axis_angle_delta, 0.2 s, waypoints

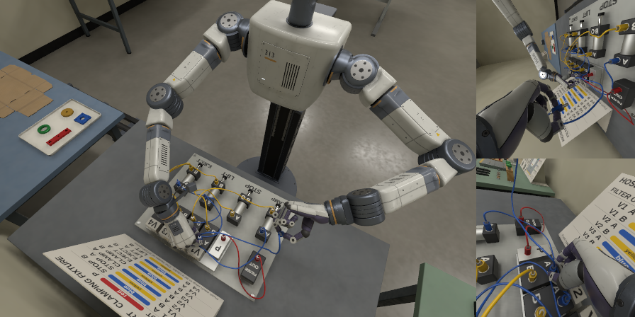R 651 -1 64, -24 26 -93, 65 76 4, 2, tips 15 34 124, 16 57 126, 7 45 64, -10 42 57, -22 41 52. L 576 222 256, 81 -24 -53, 28 96 0, 3, tips 18 -33 107, 21 -56 109, 7 -45 62, -10 -43 55, -22 -42 51. Base. Camera 814 210 897, -51 -26 -82, -50 87 3

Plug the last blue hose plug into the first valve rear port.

right position: 0.0 -0.2 -0.1; rotation: -0.66 0.67 0.35 0.3; gripper: 1.7; thumb: 0.0 -1.1 0.0; index: -0.1 1.5 -0.1; middle: 0.0 -0.1 0.8; ring: 0.0 -0.2 0.7; little: 0.1 -0.2 0.5
left position: 0.0 -0.3 -0.2; rotation: 0.02 -0.81 0.59 0.4; gripper: 0.0; thumb: -0.1 -0.8 -0.6; index: 0.0 1.3 -0.8; middle: 0.0 0.0 0.0; ring: 0.0 0.0 0.0; little: 0.1 0.1 0.0
base: 0.0 0.0 0.0
